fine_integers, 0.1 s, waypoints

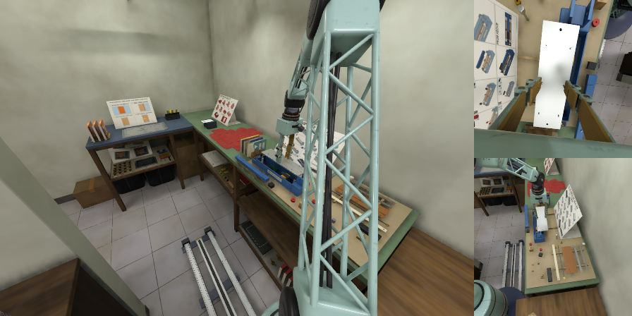R 608 -524 140, 0 0 -100, 0 100 0, 65. Base. Camera 56 162 648, 72 -45 -53, -53 -85 0
60827,-52369,13983,42,31405,73,6542,0,0,0

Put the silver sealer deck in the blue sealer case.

60796,-51107,13933,-93,31396,76,5686,-20,1,-3
